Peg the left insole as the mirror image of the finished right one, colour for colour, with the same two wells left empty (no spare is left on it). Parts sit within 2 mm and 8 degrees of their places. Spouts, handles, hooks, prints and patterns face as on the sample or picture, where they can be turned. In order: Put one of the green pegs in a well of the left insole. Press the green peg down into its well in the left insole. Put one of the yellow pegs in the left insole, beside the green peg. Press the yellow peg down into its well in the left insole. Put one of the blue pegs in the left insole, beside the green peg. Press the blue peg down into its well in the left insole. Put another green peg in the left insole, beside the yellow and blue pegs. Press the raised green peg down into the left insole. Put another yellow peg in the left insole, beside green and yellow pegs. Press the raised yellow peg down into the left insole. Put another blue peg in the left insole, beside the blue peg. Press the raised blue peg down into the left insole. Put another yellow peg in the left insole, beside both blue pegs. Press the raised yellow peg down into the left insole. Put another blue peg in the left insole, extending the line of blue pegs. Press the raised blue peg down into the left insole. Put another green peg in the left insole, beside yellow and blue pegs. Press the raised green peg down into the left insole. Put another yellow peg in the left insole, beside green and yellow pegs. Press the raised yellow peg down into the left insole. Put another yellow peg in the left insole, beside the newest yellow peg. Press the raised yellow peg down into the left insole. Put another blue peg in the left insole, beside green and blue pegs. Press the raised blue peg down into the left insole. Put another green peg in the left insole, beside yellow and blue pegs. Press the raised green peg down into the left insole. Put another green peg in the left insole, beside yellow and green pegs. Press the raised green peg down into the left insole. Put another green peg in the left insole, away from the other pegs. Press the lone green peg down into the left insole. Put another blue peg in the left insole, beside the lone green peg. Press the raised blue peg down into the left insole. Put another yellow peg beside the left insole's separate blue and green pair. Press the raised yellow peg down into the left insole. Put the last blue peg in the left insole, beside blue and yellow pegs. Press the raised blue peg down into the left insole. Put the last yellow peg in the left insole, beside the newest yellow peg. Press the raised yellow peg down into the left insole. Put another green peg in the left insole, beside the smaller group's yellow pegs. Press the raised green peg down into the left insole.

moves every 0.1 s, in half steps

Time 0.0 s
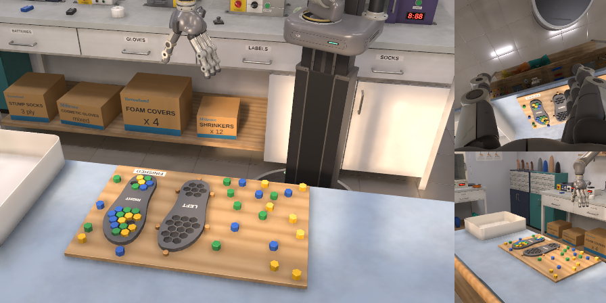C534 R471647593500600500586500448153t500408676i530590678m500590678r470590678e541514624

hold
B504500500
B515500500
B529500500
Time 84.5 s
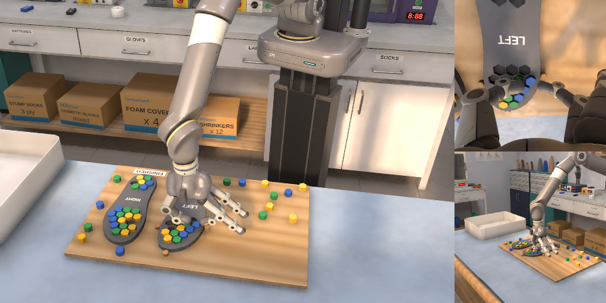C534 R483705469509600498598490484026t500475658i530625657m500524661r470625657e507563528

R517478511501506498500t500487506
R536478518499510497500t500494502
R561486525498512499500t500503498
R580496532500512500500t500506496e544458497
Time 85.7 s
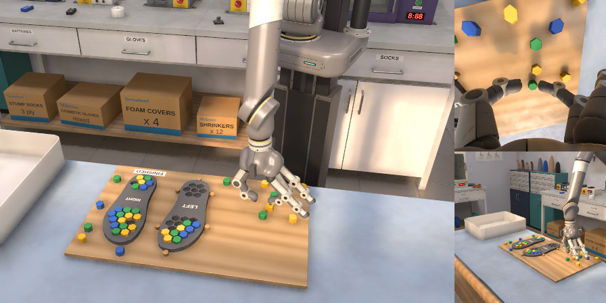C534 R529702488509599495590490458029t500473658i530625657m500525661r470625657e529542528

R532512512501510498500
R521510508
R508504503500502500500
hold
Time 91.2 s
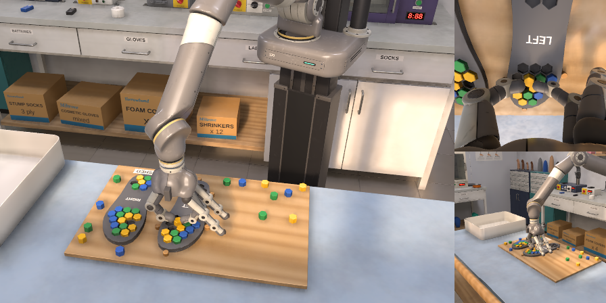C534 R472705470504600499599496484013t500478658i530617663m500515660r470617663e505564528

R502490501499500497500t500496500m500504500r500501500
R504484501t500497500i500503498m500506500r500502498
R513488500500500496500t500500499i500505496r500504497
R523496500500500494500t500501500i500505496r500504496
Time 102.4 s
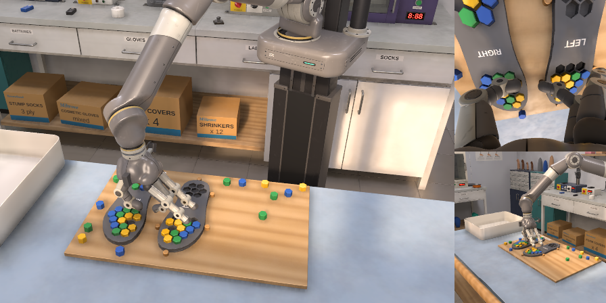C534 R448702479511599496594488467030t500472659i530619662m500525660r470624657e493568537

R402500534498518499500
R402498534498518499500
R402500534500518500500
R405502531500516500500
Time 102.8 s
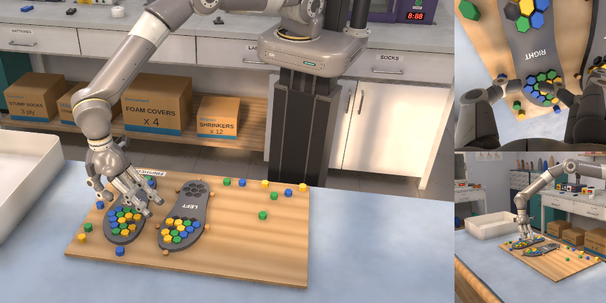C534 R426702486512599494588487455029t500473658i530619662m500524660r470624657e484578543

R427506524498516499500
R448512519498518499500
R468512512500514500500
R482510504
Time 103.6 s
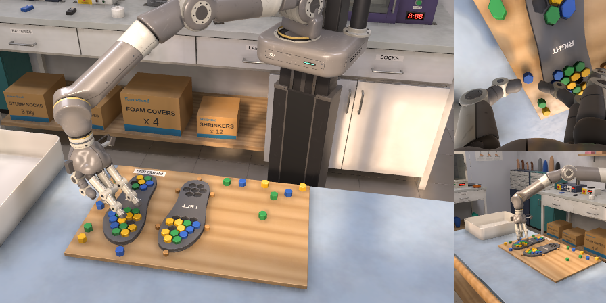C534 R415704490511599492582486445029t500473658i530619662m500524660r470624657e478589547

R500510500t500503500m500496500
R497518501m500495500
R497518501t500504500m500495500
R498512499t500504500m500495500
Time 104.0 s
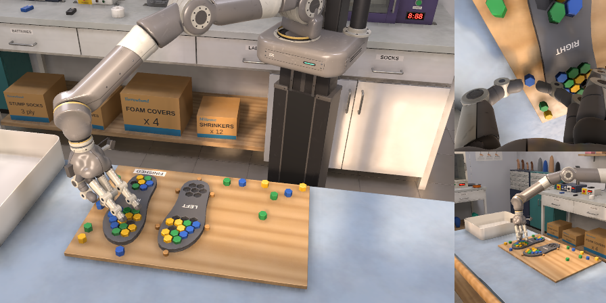C534 R415707490511599492582486445021t500476658i530619662m500520660r470624657e478592547

Rt500504500m500495500
R500504500t500504500m500495500
R500500500t500504499m500495500
Rt500504499m500495500
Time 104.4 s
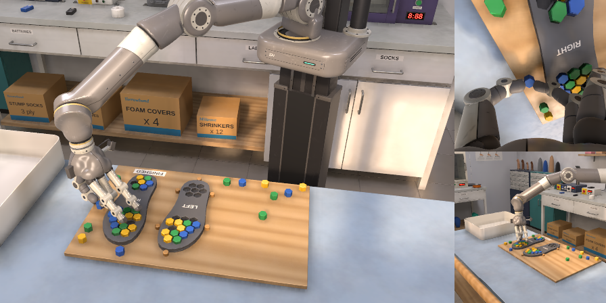C534 R415708490511599492582486445013t500479659i530619662m500515661r470624657e478593546

R500496500t500500499i500505495m500498499r500499501
R500496500i500503497r500496504
R500490500i500502498r500494505
R502482501t500502499i500502498m500497499r500494505
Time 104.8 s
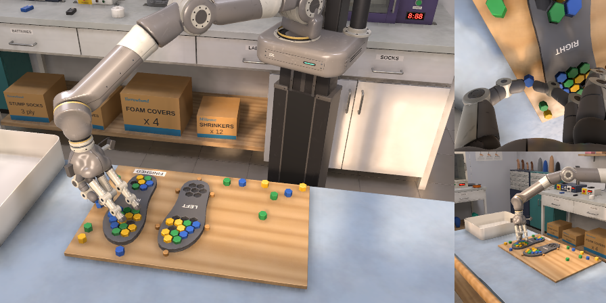C534 R415706490511599492582486445013t500478658i530617664m500514660r470620661e478592547

R506474500500498500500i500503498r500497502
R514468497500496500500r500497502e510464491
R535474492502492501500i500503497
R559484486502488501500r500498502
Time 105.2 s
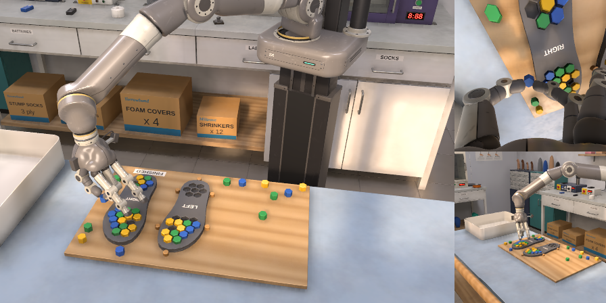C534 R421700489511599493585487449013t500479658i530619662m500514661r470617663e481583545

R577492482502486501500i500499500m500497498
R585496478501486503500i500497502
R589498478501486503500
R591500478502486501500
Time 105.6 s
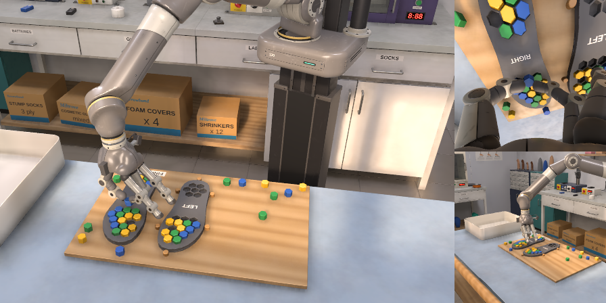C534 R440700484510599495590489458013t500479658i530616663m500514660r470616664e488570541

R591500480500486500500
R591500480500486500500
R591498478502486501500
R589498480502486501500
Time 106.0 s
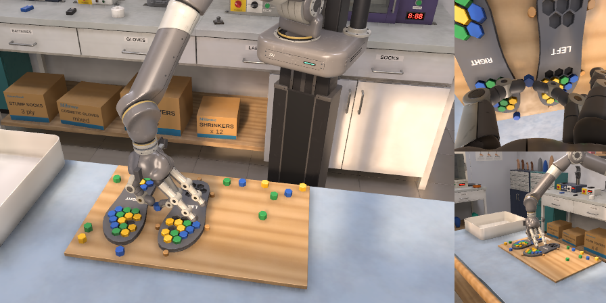C534 R460700480509599496594490468013t500479658i530616664m500514660r470616664e496562537

R589500480502486501500
R584500480501486503500e546478474
R570502483501486503500e540484479
R554502488500486500500e526490486
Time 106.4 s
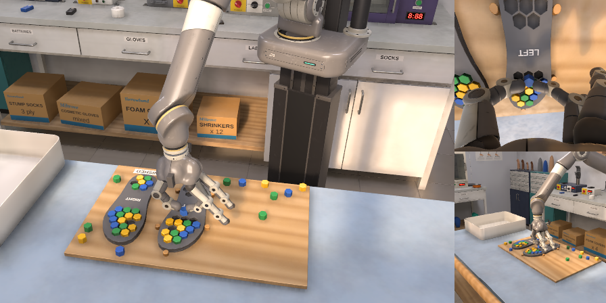C534 R477700475508600498597492479013t500479658i530616664m500514660r470616664e505557532

R533502493500488500500e514496490
R519504494500492500500
R512506496
R504508500
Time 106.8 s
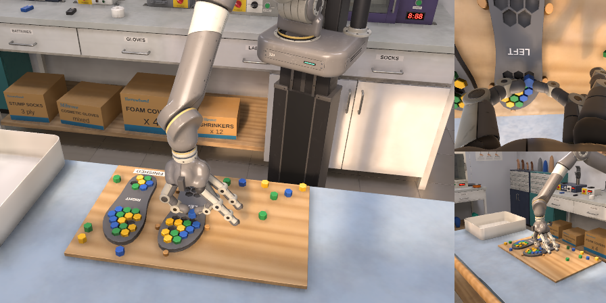C534 R481701474508600498598492484013t500479658i530616664m500514660r470616664e507556531

R500506500
hold
hold
hold
R500504500500498500500
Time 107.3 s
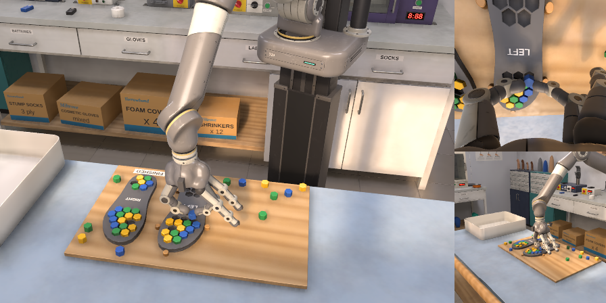C534 R481702474508600498598492484013t500479658i530616664m500514660r470616664e507557530

R503508499
R503512499
R500512500
R500512500
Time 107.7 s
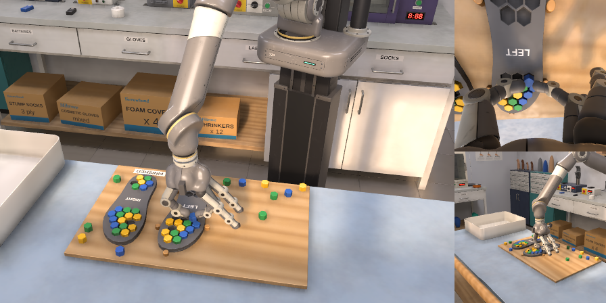C534 R481704474508600498598492484013t500479658i530616664m500514660r470616664e507559530

R500510500
hold
hold
Rt500501500m500497499r500501499
R500502500m500499500r500500499
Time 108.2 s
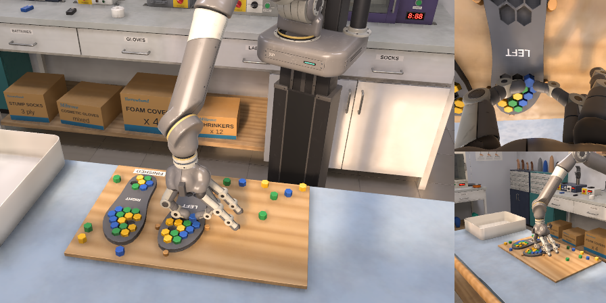C534 R481705474508600498598492484013t500479658i530616664m500515660r470616664e506559529

R500500500t500499500m500501500r500500501
R500496500t500497500m500502500
R502490501t500496500m500504500
R506484500501500498500t500497500i500503498m500506500r500503498
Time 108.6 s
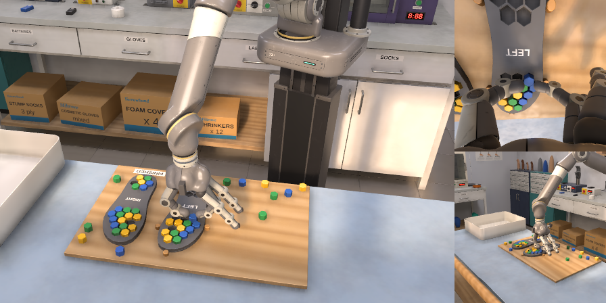C534 R482704474508600498598492484018t500477658i530616664m500517660r470615664e507558530

R515488499t500499500i500506496r500506495
R523496496501500498500i500507495m500503500r500507494
R523502496499500497500t500501500i500505496m500501500r500506495
R518506498499502497500
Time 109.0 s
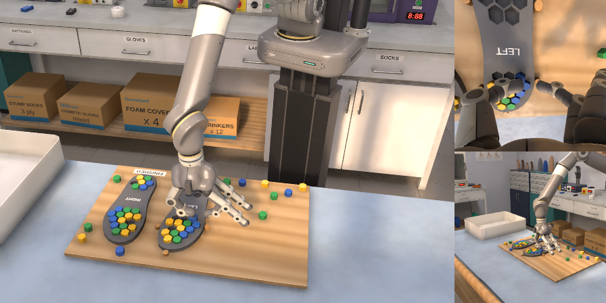C534 R486703473510599498598490484022t500476658i530623658m500521660r470623658e508557530

R508514501i500501499r500502498
R502522501i500501499r500501499
R499528502
R497528503i500502498
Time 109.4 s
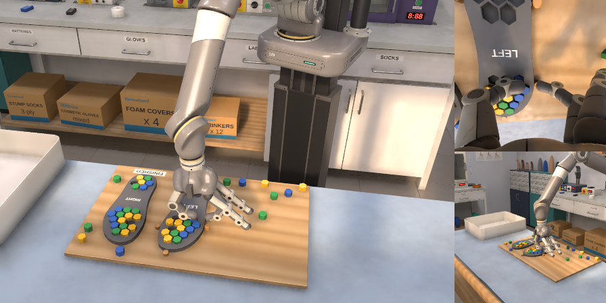C534 R486706474510600498598490483019t500480655i530623659m500521660r470624657e507559529

R499522504t500497503
hold
Rt500494507
Rt500493508
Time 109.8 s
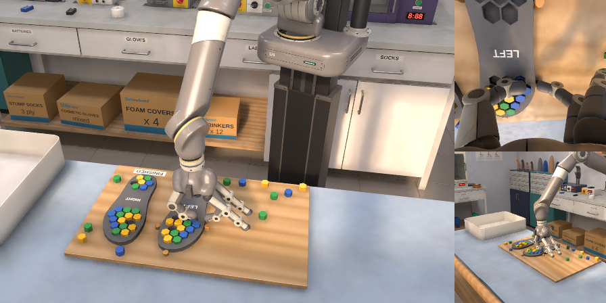C534 R486706474509600498598491483017t500481653i530623659m500521660r470625657e507560529

R504514501t500488508m500503500
R504500501t500486509
R506484502501498496500t500485509
R517478506501490498500t500487507
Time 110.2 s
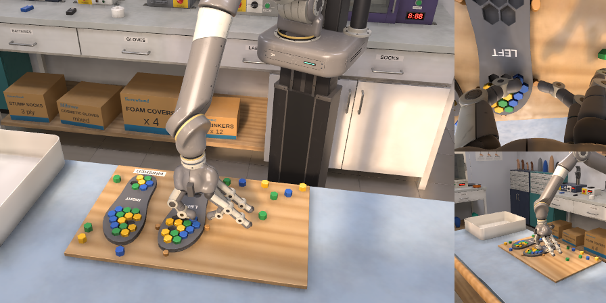C534 R487704474510600498598490485031t500470661i530623659m500524660r470625657e508558529

R539480510501480498500t500493503
R564486511501476498500t500503497
R581494513500478500500t500506496
R588500516500478500500t500506496e542476490
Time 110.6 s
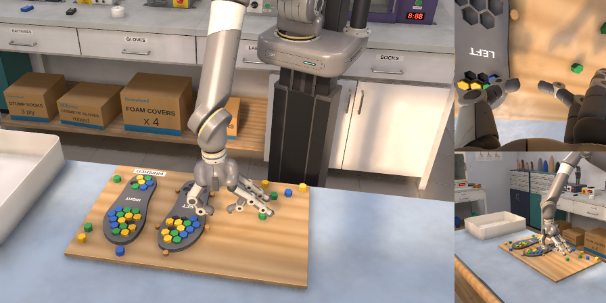C534 R502702477510599500599490502031t500470660i530623659m500524660r470625657e512552530

R588500516500478500500t500504498
R588500516500476500500
R584500514501476498500
R570506513501478498500
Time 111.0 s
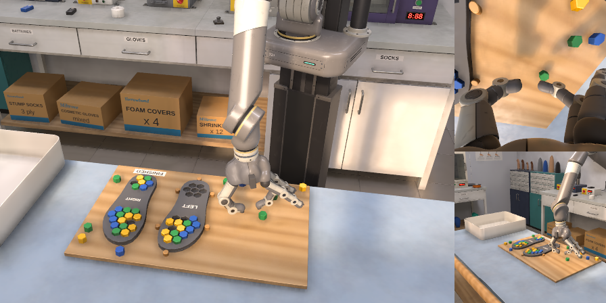C534 R521702480510599502597490520028t500473658i530623659m500524660r470625657e521548528

R552510511500478500500
R532510506502484501500
R518508503501490498500
R508506501
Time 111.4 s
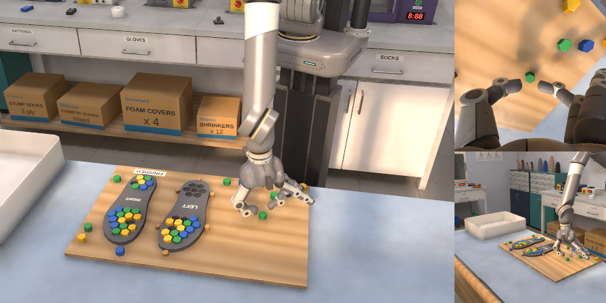C534 R528704481510599503595489531028t500473658i530623659m500524660r470625657e525548526

R502502501500498500500
R500500500
hold
R500502500t500503500i500502498m500495500
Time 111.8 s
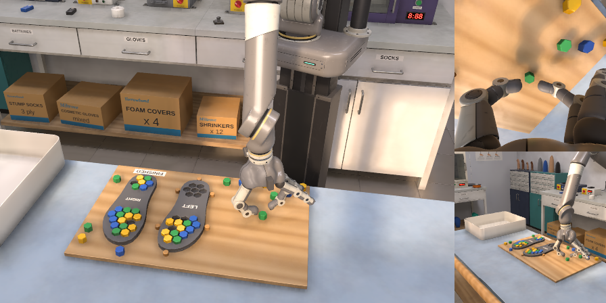C534 R528704481510599503594490531028t500473658i530623659m500524660r470625657e525548526

R500510500t500504500
R502516501500498500500m500495500
R502516501t500504499m500494499
R502512501t500504499m500495499
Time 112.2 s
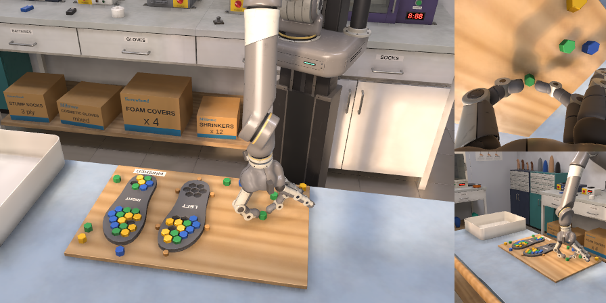C534 R528707481510599503594490532018t500477658i530622660m500518660r470625657e525550524

Rm500495500
R500502500t500504500m500495500
Rt500504500m500495500
Rt500500499m500498499r500499501
R499498502i500500499m500498498r500496504
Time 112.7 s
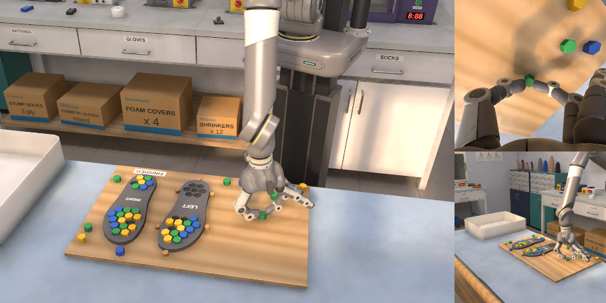C534 R528707481510599503594490532013t500479658i530622660m500515661r470624657e525551524

R499496502i500499500r500494505
R500490500t500502499i500499501m500497498r500494505
R500482500r500497502
R494474500500504500500r500497502
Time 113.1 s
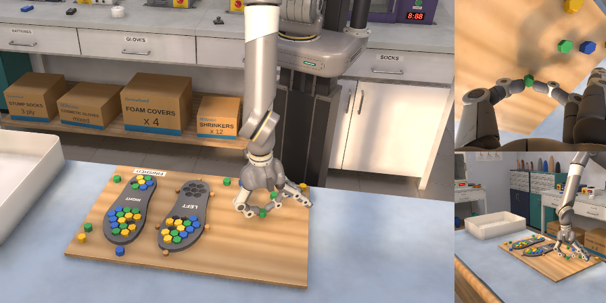C534 R528705481510599503594490532013t500478658i530619662m500514660r470618662e525549525

R485470499500506500500
R463476495499512502500
R439484492501520503500
R416492490501522503500
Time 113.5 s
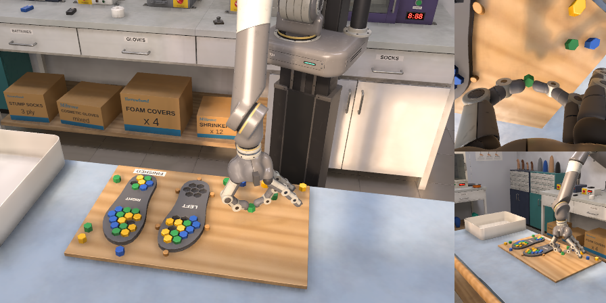C534 R518700480509600502597491520013t500479658i530620661m500514660r470617663e522546528

R397498490499522502500e465514508
R389500489499522502500e461520507
R392500487499522504500
R393500488499522504500
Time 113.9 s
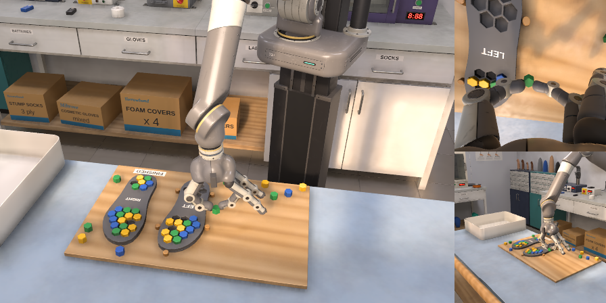C534 R494700477507600501600493504013t500479658i530620661m500514660r470617663e514550530

R395500489499522504500
R417502493499522504500
R445502494499520504500
R468502494501516503500
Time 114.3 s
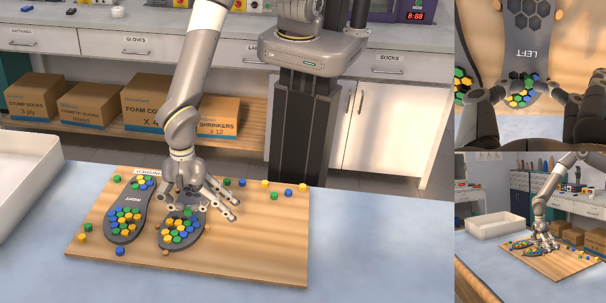C534 R477700476505600499599495488013t500479658i530620661m500514660r470616663e507555531

R480504497501510503500
R490508498499506502500
R496508500
R498504499
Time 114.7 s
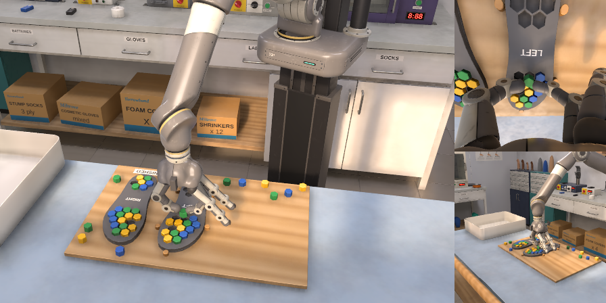C534 R475702476505600499599495483013t500479658i530620661m500514660r470616663e506557530

R500502500
hold
hold
R503504499
R505508498500498500500
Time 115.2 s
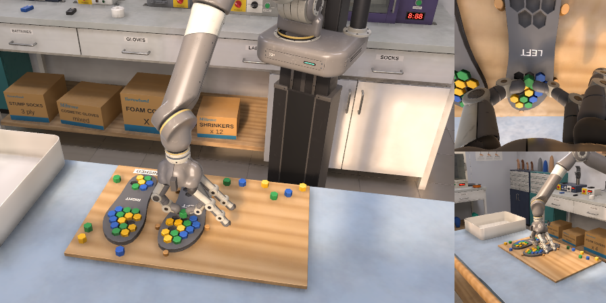C534 R475702475504600499599495484013t500479658i530620661m500514660r470616663e506558530

R503510497
R501512498
R500512500
R499512502
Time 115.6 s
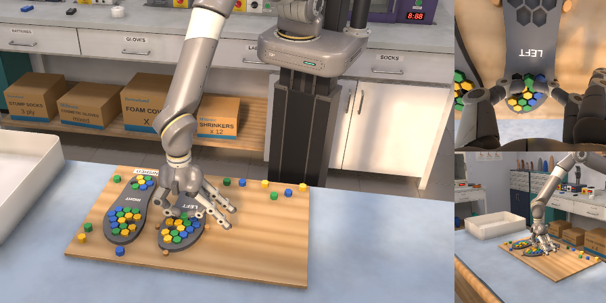C534 R476705475504600499599495484013t500479658i530620661m500514660r470616663e506560529

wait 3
Rt500501500m500498500
R500502500t500500501m500499500
R500500500t500498500m500502500
R502496501t500497500m500503500
R502490501501500498500t500496500m500504500
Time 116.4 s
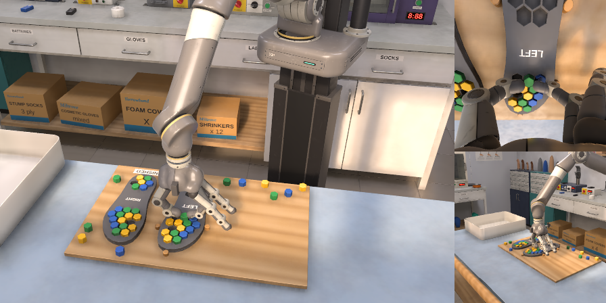C534 R476705475504600499599496484015t500477658i530620661m500516660r470616663e506560529

R504484500499500497500t500499500i500502498m500505500r500503498
R513488499500500496500i500503497r500506496
R522496499500502494500i500504497r500506495
R520502497498502493500i500505496r500505496
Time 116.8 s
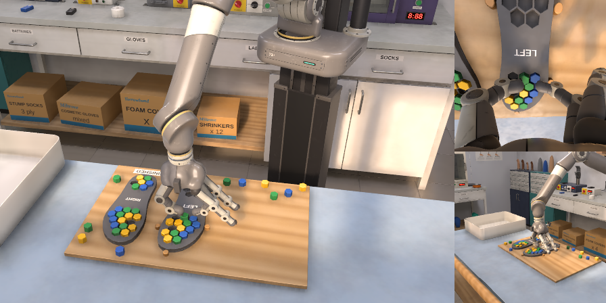C534 R479703475508600499598492484021t500476658i530620661m500520660r470621660e506558531

R514506497
R506514500
R504522501501500498500
R502528501i500502498
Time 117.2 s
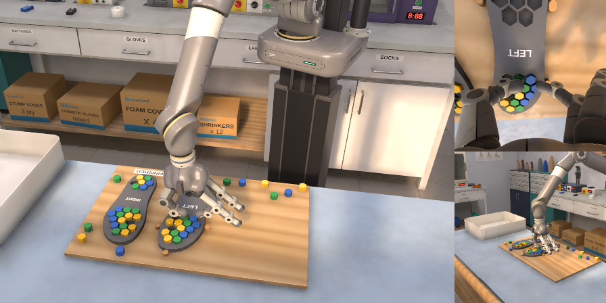C534 R481705474510600498598490484021t500477657i530623659m500521660r470625657e505560530

R499528504
R499522504t500498503
hold
Rt500495506
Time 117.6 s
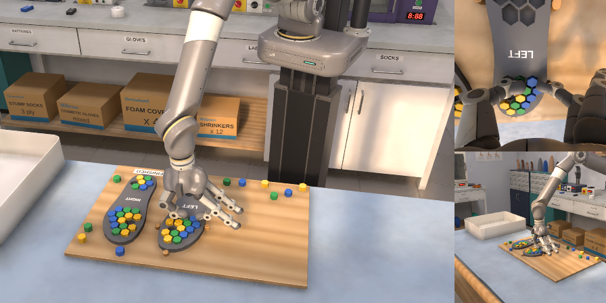C534 R480706475509600498598491483018t500480654i530623659m500521660r470624657e504561530

Rt500495507
R503516503t500490508m500504501
R504500501t500488508
R505484504t500487508
R517478513501502498500t500488506m500501500
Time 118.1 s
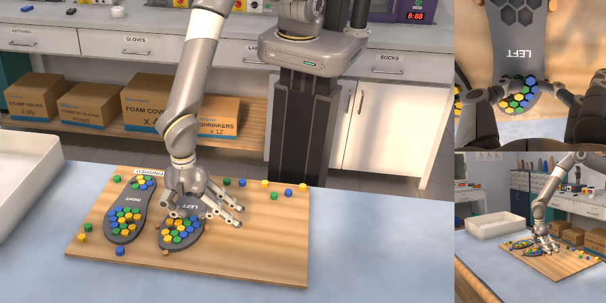C534 R481704475509600499598490484028t500473660i530623659m500524660r470624657e505559531

R535480520499506497500t500494502i500503497
R560486529498506499500t500502498e528460504
R574496536500506500500t500505496
R582500539502506501500
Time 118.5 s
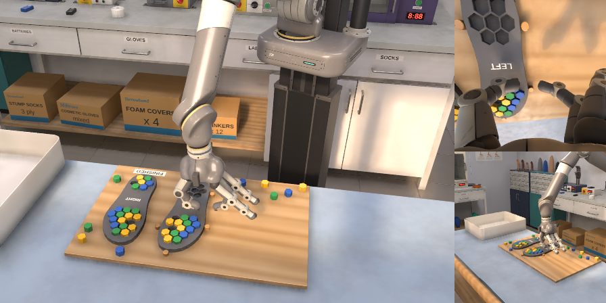C534 R493702481510599497597490479032t500470660i530622659m500525660r470624657e510551532

R582500539501508498500
R582498539501508498500t500502499
R582500539500506500500
R580500538500506500500
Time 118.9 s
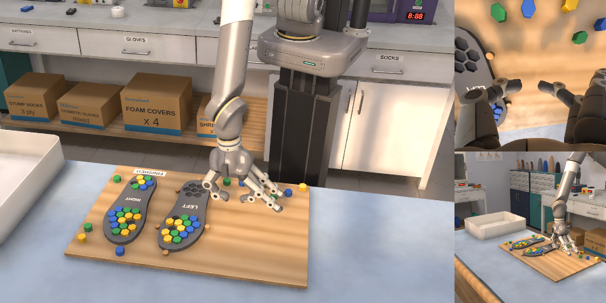C534 R511702489510599497596490474029t500473658i530622659m500525660r470624657e518544532

R579500540501506498500
R579500540501506498500
R578500537500506500500
R565506531502506501500
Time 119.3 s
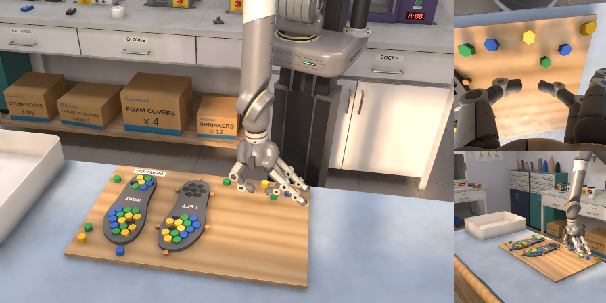C534 R528702498509599496595490469029t500473658i530622659m500525660r470624657e526539532

R549510523503506499500
R530512516501504498500
R516510508
R509506505500502500500
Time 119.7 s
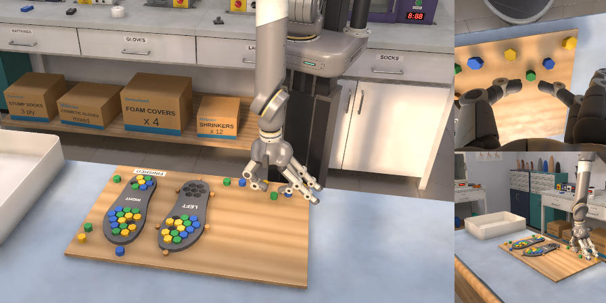C534 R536704501510599496593490466029t500473658i530622659m500525660r470624657e530540530

hold
hold
R498498499
hold
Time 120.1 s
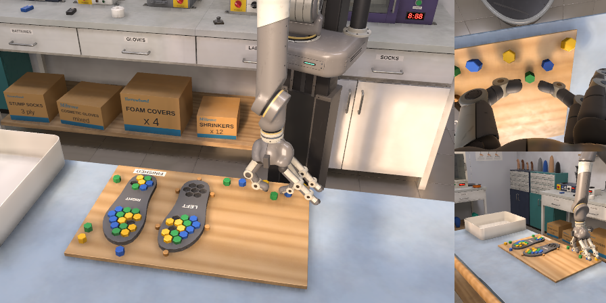C534 R537704502509599497593490465029t500473658i530622659m500525660r470624657e530540530

hold
R500510500t500504500i500502498m500495500
R502518501
R502516501t500504500m500495500
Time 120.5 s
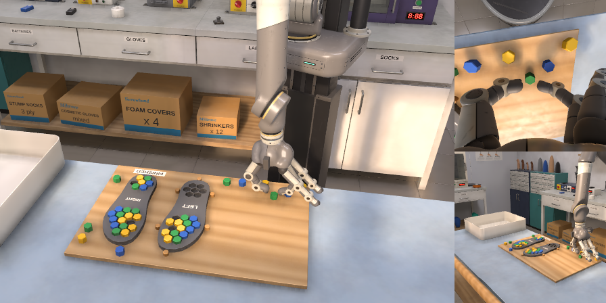C534 R537706502509599496593490465023t500475658i530622660m500521660r470624657e530541529

R502512501t500504500m500495500
R499508502m500495500
Rt500503500m500495500
Rt500504500m500495500
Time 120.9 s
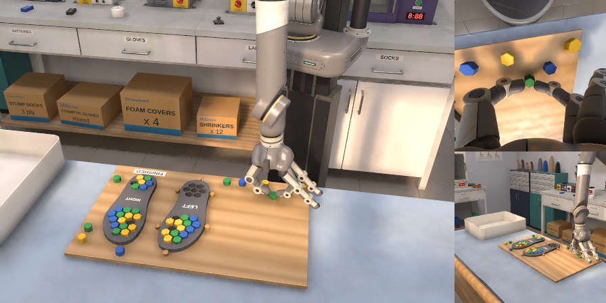C534 R537708502509599497593490465015t500478658i530621660m500516660r470624657e529543528

R500498500t500499500m500499500
R500496500t500500499i500502498m500498499r500499501
R500496500i500500499m500498498r500497502
R500490500t500502499i500499500m500497499r500496503
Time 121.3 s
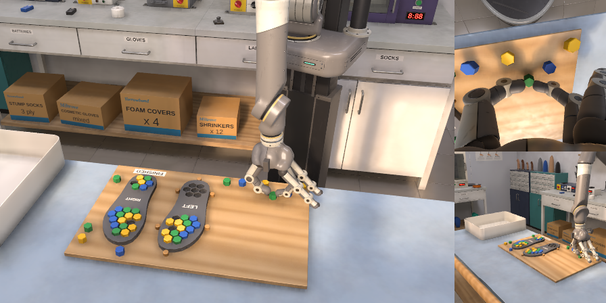C534 R537707502509599496593490465013t500479658i530620661m500515660r470623658e530542528

R500482500
R494474498i500502498r500495504
R487472495500498500500
R464476487500496500500
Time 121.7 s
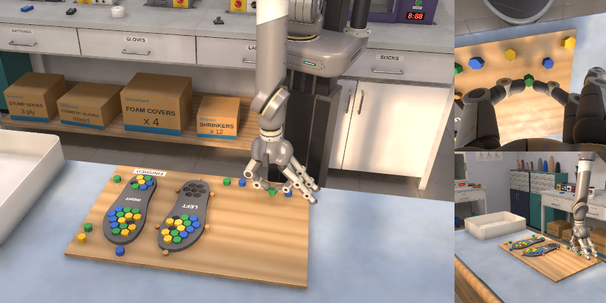C534 R535702501509599496593490466013t500479658i530615665m500515661r470618662e530538531

R444484479502494501500r500498502e486496510
R423492471501494503500
R413498465501494503500
R409500464499494502500
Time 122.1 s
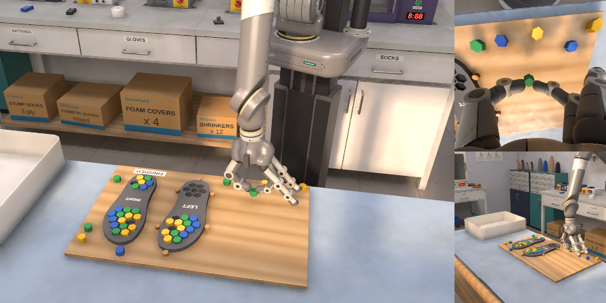C534 R520700495508600498595491470013t500479658i530615665m500515661r470616664e525539533

R406500465499494502500r500501499
R406500465501494503500
R407500463501494503500
R407500463499494502500m500497498r500499501
